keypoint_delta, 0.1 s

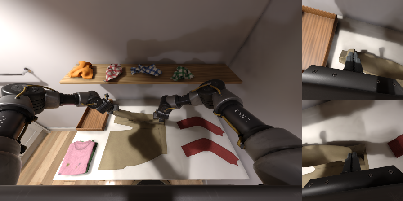R 71 708 449, -2 91 42, 100 1 1, 2. L -292 658 501, 0 84 54, 100 0 0, 4. Base. Head 0 48. Camera 1607, 0 74 67, 100 0 0

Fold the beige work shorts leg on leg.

R500499500504500500495500500 L500500500496499499505499499 B500500500 E501500
